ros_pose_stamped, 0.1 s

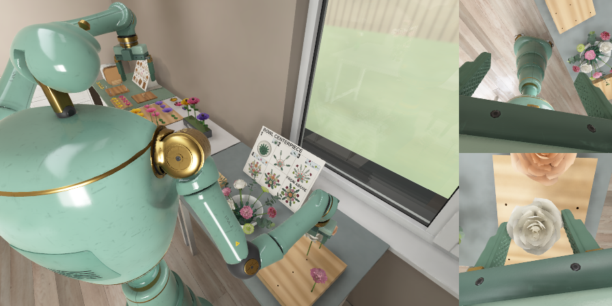R 137 -625 1043, 17 -9 -98, -53 -85 -1, 65. L 486 68 1494, 0 0 -100, 0 -100 0, 110. Base. Camera -399 -400 1816, 79 10 -61, 11 -99 -3
right_pose: {position: {x: 0.1370, y: -0.6252, z: 1.0431}, orientation: {x: 0.956, y: -0.277, z: 0.093, w: 0.020}}
right_gripper: {position: 0.0654}
left_pose: {position: {x: 0.4857, y: 0.0684, z: 1.4935}, orientation: {x: -1.000, y: 0.000, z: 0.002, w: 0.000}}
left_gripper: {position: 0.1100}
base: {forward: 0.0000, left: 0.0000, turn_left: 0.000}

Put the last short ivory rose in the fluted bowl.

right_pose: {position: {x: 0.1581, y: -0.6086, z: 1.0883}, orientation: {x: 0.947, y: -0.309, z: 0.089, w: -0.008}}
right_gripper: {position: 0.0555}
left_pose: {position: {x: 0.4860, y: 0.0686, z: 1.4933}, orientation: {x: -1.000, y: 0.000, z: 0.002, w: 0.000}}
base: {forward: -0.0002, left: 0.0001, turn_left: 0.000}
